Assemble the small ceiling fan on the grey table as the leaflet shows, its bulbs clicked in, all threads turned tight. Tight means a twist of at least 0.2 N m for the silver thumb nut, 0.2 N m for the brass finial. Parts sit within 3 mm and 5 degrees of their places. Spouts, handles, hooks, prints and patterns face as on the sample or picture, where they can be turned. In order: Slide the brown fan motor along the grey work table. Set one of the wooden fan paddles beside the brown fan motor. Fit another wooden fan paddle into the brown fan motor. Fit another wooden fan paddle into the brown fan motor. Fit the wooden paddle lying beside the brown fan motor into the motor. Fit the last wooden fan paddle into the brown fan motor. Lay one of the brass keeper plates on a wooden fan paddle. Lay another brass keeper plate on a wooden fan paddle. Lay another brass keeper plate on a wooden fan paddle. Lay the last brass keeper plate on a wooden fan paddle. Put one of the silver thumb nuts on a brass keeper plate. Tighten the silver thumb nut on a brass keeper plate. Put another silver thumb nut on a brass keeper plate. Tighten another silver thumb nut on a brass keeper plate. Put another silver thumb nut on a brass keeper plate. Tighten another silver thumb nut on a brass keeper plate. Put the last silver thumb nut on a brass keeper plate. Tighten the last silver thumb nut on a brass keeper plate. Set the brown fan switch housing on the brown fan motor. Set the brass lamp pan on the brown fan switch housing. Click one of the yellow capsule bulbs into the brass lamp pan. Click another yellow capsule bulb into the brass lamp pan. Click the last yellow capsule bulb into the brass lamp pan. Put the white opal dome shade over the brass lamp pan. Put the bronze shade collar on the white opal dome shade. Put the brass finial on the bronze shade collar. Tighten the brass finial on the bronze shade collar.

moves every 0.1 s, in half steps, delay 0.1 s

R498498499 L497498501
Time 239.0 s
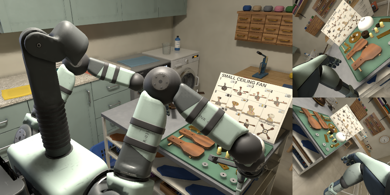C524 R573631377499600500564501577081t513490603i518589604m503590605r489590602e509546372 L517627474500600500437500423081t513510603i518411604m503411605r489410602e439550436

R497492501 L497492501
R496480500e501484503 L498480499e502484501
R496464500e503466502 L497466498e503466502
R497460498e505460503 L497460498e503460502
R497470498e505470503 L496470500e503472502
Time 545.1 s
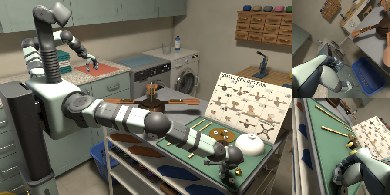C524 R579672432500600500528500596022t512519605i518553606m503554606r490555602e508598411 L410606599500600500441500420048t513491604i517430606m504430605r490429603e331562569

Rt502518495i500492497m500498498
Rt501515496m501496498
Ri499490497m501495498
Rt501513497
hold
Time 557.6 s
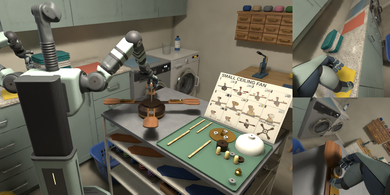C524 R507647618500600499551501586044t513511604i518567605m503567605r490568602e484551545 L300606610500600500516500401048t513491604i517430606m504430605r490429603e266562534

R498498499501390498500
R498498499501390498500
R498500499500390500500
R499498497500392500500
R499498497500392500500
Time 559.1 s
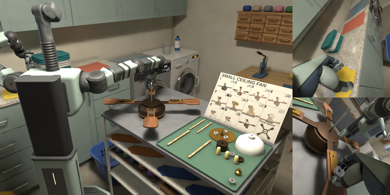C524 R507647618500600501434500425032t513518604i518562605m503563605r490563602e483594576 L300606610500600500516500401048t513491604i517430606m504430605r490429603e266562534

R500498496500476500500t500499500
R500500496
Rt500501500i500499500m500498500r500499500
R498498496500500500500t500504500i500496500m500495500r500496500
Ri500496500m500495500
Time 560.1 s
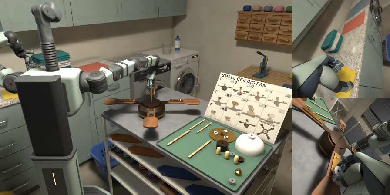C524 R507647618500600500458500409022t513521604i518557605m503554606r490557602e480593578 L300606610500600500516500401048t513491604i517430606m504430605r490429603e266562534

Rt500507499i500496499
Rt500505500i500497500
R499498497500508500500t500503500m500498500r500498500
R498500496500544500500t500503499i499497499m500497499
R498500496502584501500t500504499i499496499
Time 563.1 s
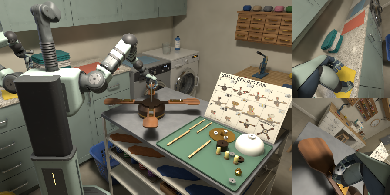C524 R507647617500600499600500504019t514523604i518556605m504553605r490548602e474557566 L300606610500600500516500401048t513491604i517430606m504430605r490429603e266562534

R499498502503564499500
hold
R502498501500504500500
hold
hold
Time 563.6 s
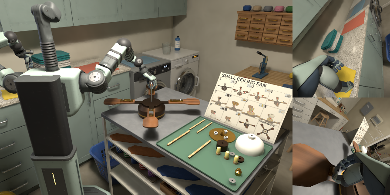C524 R507647617500600500590500457019t514522604i518556605m504553605r490548602e466564577 L300606610500600500516500401048t513491604i517430606m504430605r490429603e266562534

Rt502506499i499496499
Rt501502500i500499500m500499500
Rt500499500i500501500m500501500
Rr500501500
Rt501499500i500501500m500502500r500502500
Ri500501500
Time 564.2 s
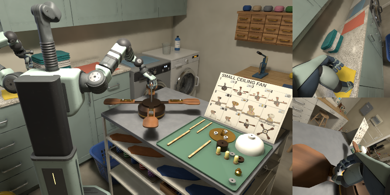C524 R507647618500600500590500457022t513521604i518557605m504554606r490549602e465564577 L300606610500600500516500401048t513491604i517430606m504430605r490429603e266562534

Rt501497500i500503500m500503500r500504500
R499500497t500495500i500505500m500508500r500508500
Rm500508500r500511500
Rt499498500m500505500r500509500
Rr500506500
hold
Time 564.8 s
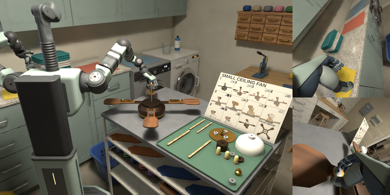C524 R507647618500600499590500457034t513516604i518562605m504562606r490560602e465564577 L300606610500600500516500401048t513491604i517430606m504430605r490429603e266562534

R501498498500494500500i500501500m500501500r500502500
R501498498500456500500t500496500i500504500m500504500r500505500
R502498497500416500500t500495500i500506500m500505500r500505500
R500498496502396501500
R499498494502392501500
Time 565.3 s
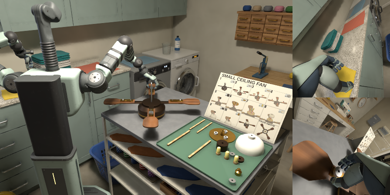C524 R507647618500600499599500486039t513514604i518565605m504565606r490566602e469558571 L300606611500600500516500401048t513491604i517430606m504430605r490429603e266562534

R498500499500392500500
R500502500500392500500
R500502500500392500500
R498500499500392500500
R498500499500392500500e533512452
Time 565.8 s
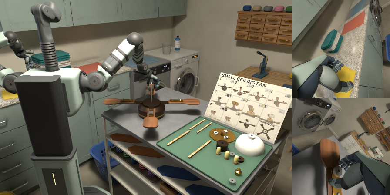C524 R507647618500600500567501574044t513511604i518568605m504567606r490567602e486553546 L300606610500600500516500401048t513491604i517430606m504430605r490429603e266562534

R500498500501392498500e511508490
R500496500501390498500
R497498501500390500500
R498498499500390500500
R499498497500392500500
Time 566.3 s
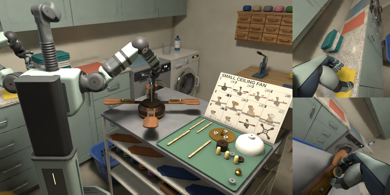C524 R507647619500600499475501597044t513511604i518568605m504567606r490567602e492558542 L300606610500600500516500401048t513491604i517430606m504430605r490429603e266562534

R498498496500392500500
R496500495500392500500
R498500496500392500500
R499498497498392499500t500503500i500498500m500498500r500499500
R500496496498392499500t500505500i500495500m500495500r500495500e474586576
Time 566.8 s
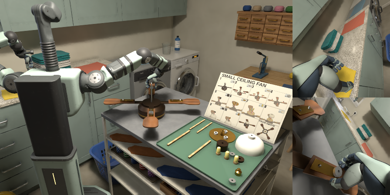C524 R507647619500600501405500533044t513511604i518568605m504567606r490567602e495576556 L300606610500600500516500401048t513491604i517430606m504430605r490429603e266562534

R499496494498392499500
R496496495497392501500i500498500m500499500e447568576
R496498495498392499500t500508499i500496499m500498499e445546565
R495496497500390500500t499500500i500499500e446512551
R497494498498398499500t500503499i500497499m500497499e456492536
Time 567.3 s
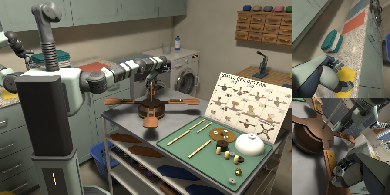C524 R507647618500600501420500439034t513517604i518563605m504563606r490563602e485594574 L300606610500600500516500401048t513491604i517430606m504430605r490429603e266562534

R498494496498436499500t500497500i500501500m499500500
R498496496500476500500m500501500
Ri500501501
Rt500501500i500499500m500499500r500499500
Rt500504500i500496500m500496500r500496500
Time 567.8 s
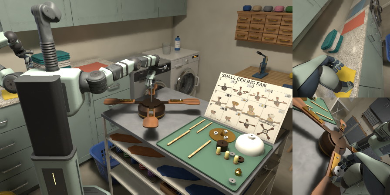C524 R507647618500600500458500409033t513517604i518562605m503562605r490563602e480592578 L300606610500600500516500401048t513491604i517430606m504430605r490429603e266562534

Ri500495500r500496500
Rt500504500i500496500m500496500r500496500
Rt500503500i500495500m500496500r500496500
Rt500503500i500495500m500496500r500496500
Ri499500500m500496500r500496500
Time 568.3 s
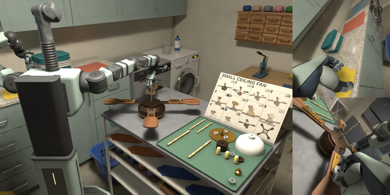C524 R507647618500600500458500409024t513521604i518557605m503557605r490558602e480592578 L300606610500600500516500401048t513491604i517430606m504430605r490429603e266562534

Rt500498500m500496500r500496500
Rm500496500r500496500
Rt500502500i500496500m500501500r500496500
Rt500505499i500495499m500500499
Rt500506499
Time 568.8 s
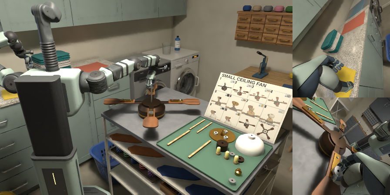C524 R507647618500600500458500409023t513521604i517557605m503554605r490552602e480592578 L300606610500600500516500401048t513491604i517430606m504430605r490429603e266562534

R499500497500506500500t500504499
R498500496500544500500t500504499i500496499m500499500
R498500496502584501500t501504499i500495499
R500500496502604501500t501505499
R500500496500608500500
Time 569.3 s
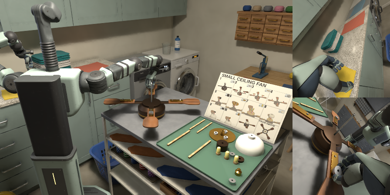C524 R507647618500600500433500426020t512522604i518556605m503554605r490550602e482592576 L300606610500600500516500401048t513491604i517430606m504430605r490429603e266562534

R499500494500610500500t502505499
R498500496502610501500t503506499i500495499m500498499
R498502496502608501500t503507499i500495499
R498502496500608500500t503508499
R498502496500608500500m500499500
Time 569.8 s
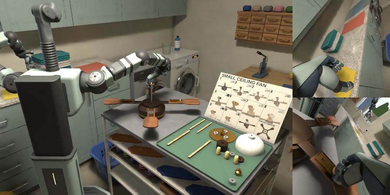C524 R507647619500600500401500515020t512522604i518555605m503554604r490550602e494577559 L300606610500600500516500401048t513491604i517430606m504430605r490429603e266562534

R498502496500608500500e544496393
R498504496500608500500
R497504498500602500500
R496504500500582500500e513508449
R497502498500562500500t505508498e485454486
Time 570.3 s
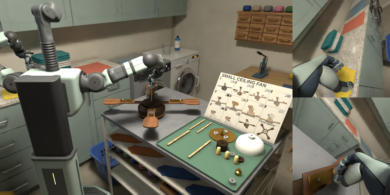C524 R507647618500600500456500590020t511522604i518555605m503554605r490550602e504576533 L300606610500600500516500401048t513491604i517430606m504430605r490429603e266562534

R498502499500550500500e472432506
R497502498500546500500e475448510
R498502496500554500500e472454518
R499500497500578500500e453436541
R499500497500598500500
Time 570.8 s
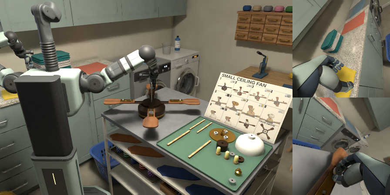C524 R507647618500600500506500600020t512522604i518555605m503554605r490550602e499564532 L300606610500600500516500401048t513491604i517430606m504430605r490429603e266562534

R498500499500606500500
R498500499500608500500
R498500499501608498500
R500500500501608498500
R500498500500608500500
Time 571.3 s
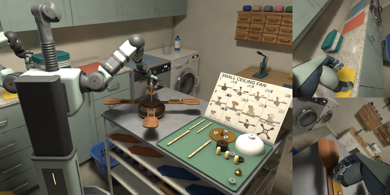C524 R507647618499600500584501554020t513523604i518556606m503554605r490550602e484554551 L300606610500600500516500401048t513491604i517430606m504430605r490429603e266562534

R500498500500610500500
R503500499500610500500
R500500500500594500500e434550582
R500498500500554500500i499495499
R500498500
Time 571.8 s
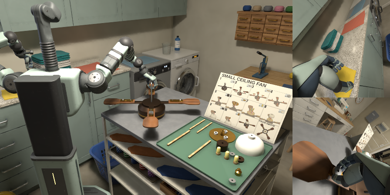C524 R507647618500600500593500464020t513522604i518555605m503553605r490550602e468563575 L300606610500600500516500401048t513491604i517430606m504430605r490429603e266562534

hold
hold
Rt501505499i500497499
Rt500501500i500499500
Rt500499500i500501500m500501500r500501500
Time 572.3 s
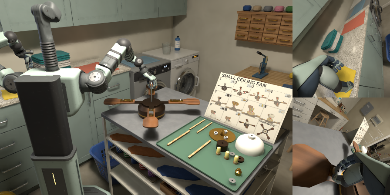C524 R507647618500600500590500457020t513522604i517555606m503553605r490550602e466564577 L300606610500600500516500401048t513491604i517430606m504430605r490429603e266562534

hold
Rt500499500i500501500m500502500r500502500
Ri500502500m500502500r500502500
Rt501496500i500504500m500504500r500505500
Rt500495500i500506500m500506500r500508500
Rt500496500m500506500r500509500
Rt500499500i500502499r500507500
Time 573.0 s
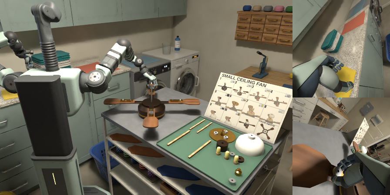C524 R507647618500600500590500457029t513518604i517560606m503558605r490555602e465564577 L300606610500600500516500401048t513491604i517430606m504430605r490429603e266562534

hold
hold
R501500498500484500500t500498500i500503500m500503500r500503500
R501498498500444500500t500495500i500506500m500506500r500506500
R500498496500408500500
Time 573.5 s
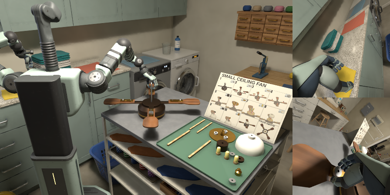C524 R507647618500600500592500460034t513516604i517563605m503563605r490563602e466563576 L300606610500600500516500401048t513491604i517430606m504430605r490429603e266562534

R499498494500392500500
R498500496500392500500
R498500499500394500500
R500502500500392500500
R500502500500392500500
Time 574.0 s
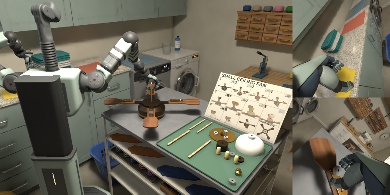C524 R507647618500600499588500548044t513512604i518568605m503568605r490568602e479552555 L300606610500600500516500401048t513491604i517430606m504430605r490429603e266562534

R498500499500392500500
R498498499500390500500e528512459
R500498500500390500500e511512493
R500496500500390500500
R498498499500390500500
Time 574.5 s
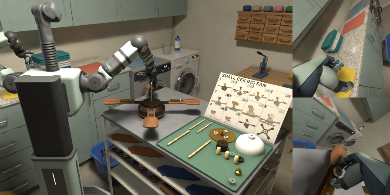C524 R507647618500600499508501600044t513512604i518568605m503568605r490568602e490555540 L300606610500600500516500401048t513491604i517430606m504430605r490429603e266562534

R498498499501392498500
R499500497500392500500
R498500496500390500500
R498498496500392500500
R498498496500390500500
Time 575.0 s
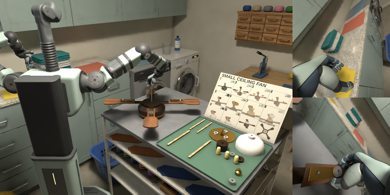C524 R507647619501600500422500562044t513512604i518568605m503568605r490568602e495568550 L300606610500600500516500401048t513491604i517430606m504430605r490429603e266562534

R499498494498392499500t500504500i500497500m500498500r500497500
R499498494498392499500t500505500i500495500m500495500r500495500e472584574
R498496496498392499500
R496496495497392501500t499500500i500500501m500501500r500497500e444560574
R496498495497392501500t500505499i500498500m501500500e442536562
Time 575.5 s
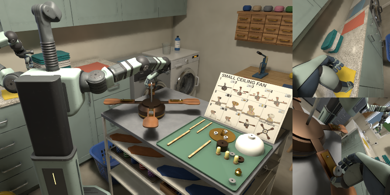C524 R507647618500600501405501468036t513516604i517564605m503564605r490564602e490590568 L300606610500600500516500401048t513491604i517430606m504430605r490429603e266562534

R494494498498390499500t500501500m500498500e447510550
R497494498498408499500t500503500m500498500e462492530
R499496494498448499500t500498500i500500501m500500501
R500498496500484500500i500500501m500499500
Rt500499500m500499500
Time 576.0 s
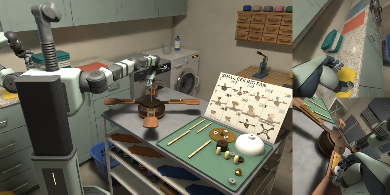C524 R507647618500600500458500409033t513518604i517562605m503563605r490563602e480592578 L300606610500600500516500401048t513491604i517430606m504430605r490429603e266562534

Rt500502501i500497500m500497500r500498500
Rt500504500i500494499m500495500r500495500
Rt500504500i500493499m500495500
Rt500505500i500493500m500495500r500495500
Rm500495500r500496500
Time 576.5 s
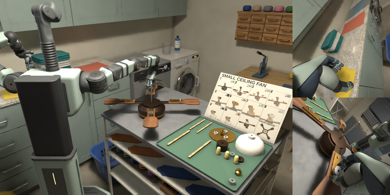C524 R507647618500600500458500409027t513519604i517558605m503559605r490559602e480593578 L300606610500600500516500401048t513491604i517430606m504430605r490429603e266562534

Rt500504500i500501500m500495500r500496500
Rt500499500m500495500r500496500
Rm500495500r500496500
Rt500504499i500494499m500499499r500494500
Rt500508499i500493499m500499499
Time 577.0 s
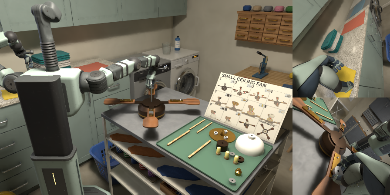C524 R507647618500600500458500409023t513521605i518558605m503554606r490553602e480593578 L300606610500600500516500401048t513491604i517430606m504430605r490429603e266562534

R498500496500516500500
R498500496503556499500t500506499m500498499
R499500497503592499500
R500500496502608501500t501506498
R499500494502608501500t502506499
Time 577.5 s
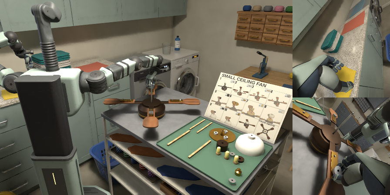C524 R507647618500600501429501430020t512523605i518556606m503554605r490549602e483591575 L300606610500600500516500401048t513491604i517430606m504430605r490429603e266562534

R498500496500608500500
R498502496500608500500t503508498i499494498
R499502497502608501500t503509498
R499502497502608501500
R499502497502610501500e545482396
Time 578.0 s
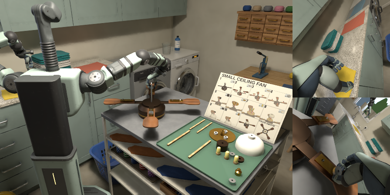C524 R507647618501600500402501521020t511522604i518555605m503553605r490548602e494576557 L300606610500600500516500401048t513491604i517430606m504430605r490429603e266562534

R497504498500608500500i500494499
R497504498500606500500
R497504498500598500500
R497504498500574500500t504509498e504490464
R498502499500554500500e482450495
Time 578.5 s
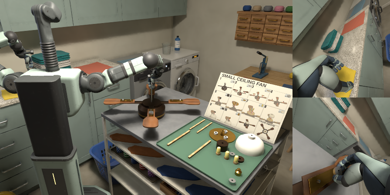C524 R507647618500600500461500592020t511522604i518555605m503554605r490548602e504576532 L300606610500600500516500401048t513491604i517430606m504430605r490429603e266562534

R499502497500546500500e474442507
R498502496500546500500e477456509
R499502497500558500500t505509498e469450523
R499502497500582500500e451436547
R498502496498600499500
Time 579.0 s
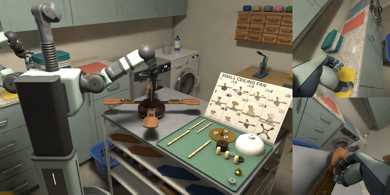C524 R507647618500600500509500600020t511522604i518555605m503554605r490548602e498564532 L300606610500600500516500401048t513491604i517430606m504430605r490429603e266562534

R497500498498608499500
R498500499500608500500
R498500499500608500500
R500500500500608500500
R500500500501608498500
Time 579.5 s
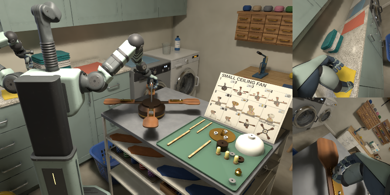C524 R507647618499600500586501551019t514523604i518556606m503554605r490548602e483554553 L300606610500600500516500401048t513491604i517430606m504430605r490429603e266562534

R500500500501608498500
R501500498500610500500
R501500498500586500500e440548576
R500500500500544500500i499493498m501500500
hold
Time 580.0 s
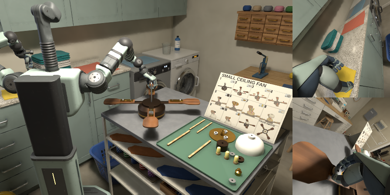C524 R507647618500600500592500462020t514522604i518555606m503553605r490548602e467563576 L300606610500600500516500401048t513491604i517430606m504430605r490429603e266562534

hold
Rt502506499i500495499
Rm499500500
hold
R503500499
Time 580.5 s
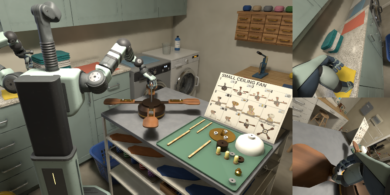C524 R507647618500600500590500456020t514522605i518555606m504554605r490548602e465564577 L300606610500600500516500401048t513491604i517430606m504430605r490429603e266562534

hold
R503500499
Rt502508498i499494498
Rt502509498
Rt501507498i500495498
Rt501502500i500498500
Rt500499500i501500500
Ri500501500m500501500r500501500
Rt501499500i500501500m500502500r500502500
Rt501499500i500502500m500502500
Rt501497500i500503500m500504500r500504500
Rt501494500i500507500m500507500r500508500
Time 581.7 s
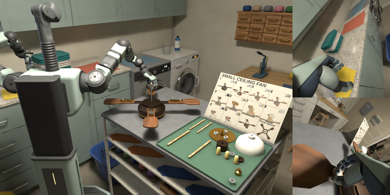C524 R507647618500600500590500457024t513520605i518556606m503555605r490550602e465564577 L300606610500600500516500401048t513491604i517430606m504430605r490429603e266562534

Rt500496500i500505500r500511500
Rt500499500r500509500
Rr500506500
hold
R501500498500492500500t499500500i500501500m501501500r500502500
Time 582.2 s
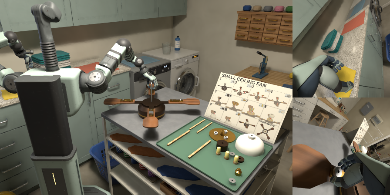C524 R507647618500600500590500457034t513516605i518562606m503562605r490562602e465564577 L300606610500600500516500401048t513491604i517430606m504430605r490429603e266562534

R501500498500456500500t499496500i500504500m501504500r500505500
R499500497500416500500t499495500i500505500m500505500r500505500
R499498494500396500500
R499498494500392500500r500502500
R499500497500394500500m500501500
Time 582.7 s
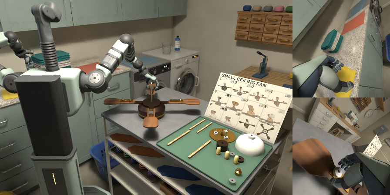C524 R507647618500600499600500506042t512512605i518567606m503567605r490567602e472556566 L300606610500600500516500401048t513491604i517430606m504430605r490429603e266562534

R497502501500392500500
R497502501499390502500
R500500500500392500500
R501500498502390501500e546522439
R500498500502390501500e519514481
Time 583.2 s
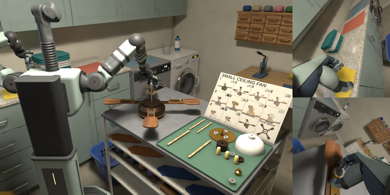C524 R507648618500600499552501586044t512511605i518567606m503568605r490568602e488554543 L300606610500600500516500401048t513491604i517430606m504430605r490429603e266562534

R498496499501390498500
R497496501499390497500
R498498499500390500500
R499500497500392500500
R498500496500392500500
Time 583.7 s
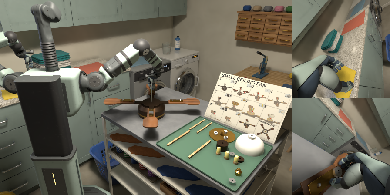C524 R507647619500600500456501590044t512511605i518567606m503568605r490568602e493561544 L300606610500600500516500401048t513491604i517430606m504430605r490429603e266562534

R498498496500390500500
R498498496500392500500
R499498494498392499500t500502500i500498500m500498500r500498500
R499498494498394499500t500505500i500495500m500495500r500495500e476586572
R499496494498392499500
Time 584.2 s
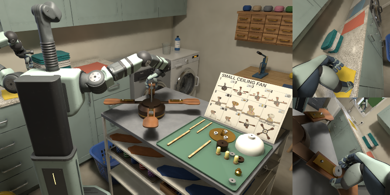C524 R507648619501600501401500513043t512512605i518567606m503567605r490568602e495581559 L300606610500600500516500401048t513491604i517430606m504430605r490429603e266562534

R496496495497392501500i500498500m500499500e445566576
R496498495498392499500t501508499i500496499m500498500e442544565
R494496498498392499500t500501500i500499500m500499500e446516551
R497496498498400499500e456492536
R498494496498436499500
